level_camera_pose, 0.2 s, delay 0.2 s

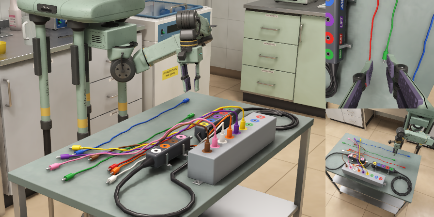R 113 596 1927, 9 99 -8, -90 12 42, 25. Base. Camera 1576, 0 33 94, 100 -1 0
R528649732509599492410512542025 B500500500

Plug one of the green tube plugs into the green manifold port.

R528652734506599510416500555025
